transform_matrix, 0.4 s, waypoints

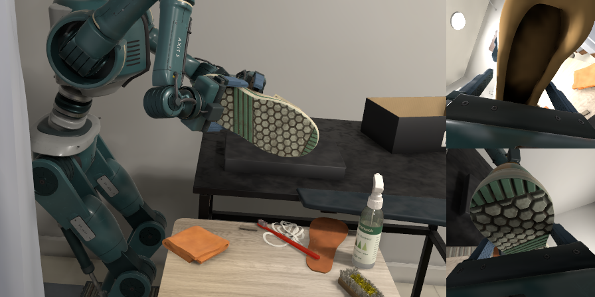R 399 -296 295, 66 72 -20, 31 -2 95, 98. L 435 -275 282, -4 -100 1, -31 0 -95, 110. Camera 387 -1446 662, 0 92 -38, 100 3 7
right matrix: -0.685 0.312 0.658 0.399 0.689 -0.016 0.724 -0.296 0.237 0.950 -0.204 0.295; gripper: 0.098
left matrix: -0.950 -0.309 -0.045 0.435 0.046 0.002 -0.999 -0.275 0.309 -0.951 0.012 0.282; gripper: 0.110

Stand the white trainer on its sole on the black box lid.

right matrix: -0.687 0.305 0.660 0.399 0.689 -0.016 0.725 -0.296 0.232 0.952 -0.199 0.296; gripper: 0.088
left matrix: -0.950 -0.309 -0.042 0.435 0.043 0.003 -0.999 -0.286 0.309 -0.951 0.011 0.282
